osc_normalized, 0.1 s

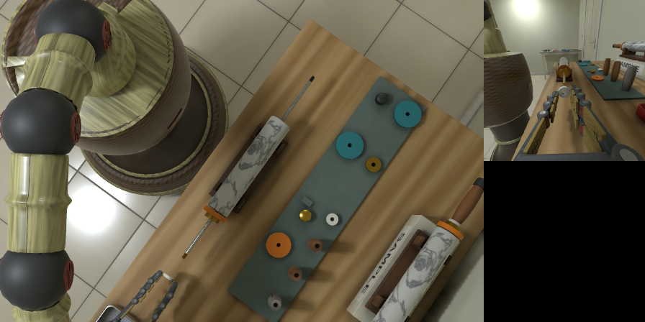R 405 -318 63, 3 98 -19, 100 -3 0, 26. Base. Camera 467 -99 1352, -6 7 -100, 83 56 -1

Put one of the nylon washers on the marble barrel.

[0.002, 0.031, 0.000, 0.000, 0.000, 0.000, 0.69, 0.000, 0.000, 0.000]
